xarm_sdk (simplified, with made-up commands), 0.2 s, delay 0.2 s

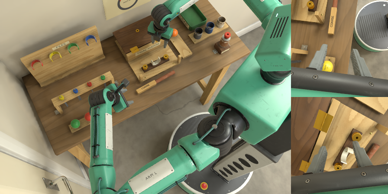R 550 -66 116, 0 0 -100, -96 -28 0, 54. L 462 267 163, -5 -57 -82, -93 33 -18, 50. Base. Camera 101 572 1261, 25 -30 -92, -76 -65 0
right.set_servo_cartesian([550.3, -65.7, 116.2, 179.9, -0.2, -74.0])
right.set_gripper_position(414)
left.set_servo_cartesian([461.6, 266.8, 162.5, -167.9, -32.7, -116.4])
left.set_gripper_position(385)
base.move(0.0, 0.0, 0.0)

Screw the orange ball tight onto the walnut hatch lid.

right.set_servo_cartesian([554.2, -117.2, 121.0, 179.5, 0.0, -43.4])
left.set_servo_cartesian([461.6, 266.7, 162.5, -167.9, -32.7, -116.4])
base.move(0.1, 0.2, 0.0)
